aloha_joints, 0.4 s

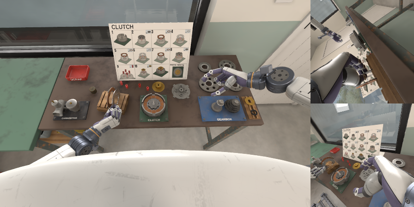R joints 20 75 -44 108 128 -32 -8, 455 -240 201, -19 74 -64, 97 25 0, 65, tips 15 7 125, 24 87 126, 6 87 126, -10 40 66, -21 39 60. L joints -13 49 -39 103 39 24 -94, 433 197 62, 99 0 -11, 0 100 -1, 0, tips 15 -40 123, 24 -53 125, 6 -53 124, -10 -40 62, -21 -40 55. Torso joints 849. Base. Head -1 62. Camera 114 -2 692, 47 -1 -88, -2 -100 0
[-0.235, 0.855, -0.688, 1.798, 0.672, 0.426, -1.646, 0.00, 0.015, -0.040, 0.123, 0.024, -0.053, 0.125, 0.006, -0.053, 0.124, -0.010, -0.040, 0.062, -0.021, -0.040, 0.055, 0.357, 1.316, -0.763, 1.880, 2.226, -0.558, -0.139, 0.68, 0.015, 0.007, 0.125, 0.024, 0.087, 0.126, 0.006, 0.087, 0.126, -0.010, 0.040, 0.066, -0.021, 0.039, 0.060, 0.849, 0.000, 0.000, 0.000, -0.024, 1.078]

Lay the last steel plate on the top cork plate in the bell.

[-0.248, 0.862, -0.670, 1.824, 0.681, 0.410, -1.654, 0.00, 0.017, -0.051, 0.119, 0.022, -0.047, 0.122, 0.006, -0.048, 0.122, -0.010, -0.041, 0.057, -0.021, -0.040, 0.052, 0.356, 1.316, -0.762, 1.881, 2.226, -0.558, -0.139, 0.68, 0.015, 0.007, 0.125, 0.024, 0.087, 0.126, 0.006, 0.088, 0.126, -0.010, 0.040, 0.066, -0.021, 0.039, 0.060, 0.849, 0.000, 0.000, 0.000, -0.024, 1.078]
